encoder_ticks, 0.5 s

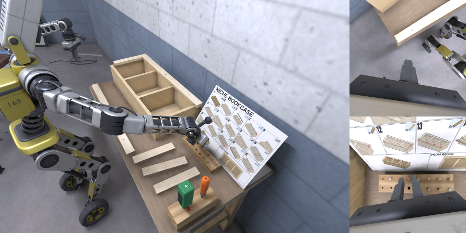R joints 83 72 -107 50 121 -44 -33, 504 -628 81, 50 0 -87, 0 -100 0, 20. L joints 99 75 -80 125 103 -104 -4, 331 300 253, -1 0 -100, -82 -57 0, 0. Torso joints 359. Base. Camera -33 -996 810, 52 54 -66, 72 -69 1
2993,2868,828,2620,3425,1549,1668,20,3173,2906,1133,3470,3216,867,2003,0,359,0,0,2048

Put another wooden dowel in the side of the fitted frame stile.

2987,2847,781,2595,3487,1577,1635,20,3174,2905,1134,3469,3217,865,2003,0,358,0,0,2048
